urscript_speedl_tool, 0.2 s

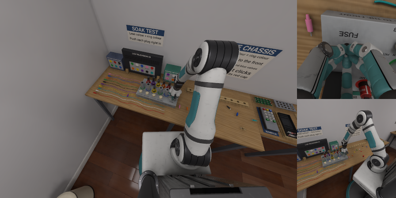R 229 775 516, 0 100 1, -38 -1 92, 5, tips 0 -11 147, 9 -3 146, 6 8 146, -6 10 147, -11 -3 146. Base. Camera 857, 0 84 55, 100 0 0

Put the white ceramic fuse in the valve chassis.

speedl(in_tool([0.000, 0.000, 0.000, 0.00, 0.00, 0.00]), a=5)
rq_move(236)
set_thumb([0.000, -0.021, 0.000])
set_index([0.021, -0.011, 0.001])
set_middle([0.012, 0.018, 0.000])
set_ring([-0.011, 0.019, 0.000])
set_little([-0.022, -0.006, 0.002])
set_base([0.000, 0.000, 0.00])
